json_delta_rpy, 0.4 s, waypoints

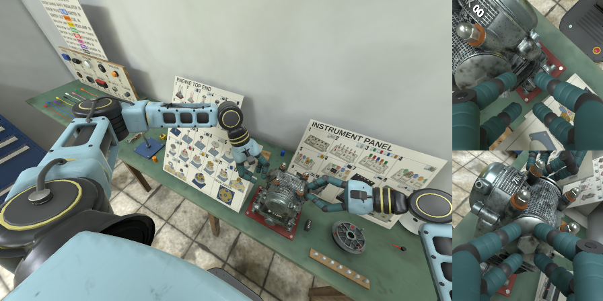R 452 -59 1013, -2 84 -54, 83 32 47, 12, tips 19 -14 131, 19 14 131, -19 14 131, -19 -13 131. L 429 116 998, -4 -49 -87, -70 63 -33, 17, tips 19 14 131, 19 -19 133, -19 -14 131, -19 14 131. Base. Head 31 49. Camera 119 39 1465, 56 34 -75, 52 -85 0

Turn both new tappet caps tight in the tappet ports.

{"right": {"position": {"x": 0.2, "y": 3.6, "z": -3.6}, "rotation": {"roll": -21.2, "pitch": 46.3, "yaw": -43.8}, "grip": 0.10, "thumb": {"thumb_x": -0.1, "thumb_y": -0.4, "thumb_z": 0.6}, "index": {"index_x": 0.0, "index_y": -0.7, "index_z": 0.4}, "middle": {"middle_x": 0.0, "middle_y": -0.4, "middle_z": -0.1}, "ring": {"ring_x": 0.0, "ring_y": -1.1, "ring_z": 0.7}}, "left": {"position": {"x": 32.0, "y": -15.4, "z": 27.3}, "grip": 0.11, "thumb": {"thumb_x": 0.0, "thumb_y": 0.2, "thumb_z": -0.8}, "index": {"index_x": 0.0, "index_y": 5.1, "index_z": -1.2}, "middle": {"middle_x": 0.0, "middle_y": 0.2, "middle_z": 0.2}, "ring": {"ring_x": 0.0, "ring_y": 0.0, "ring_z": -0.4}}, "base": {"forward": 0.1, "left": 0.1, "turn_left": 0.0}}
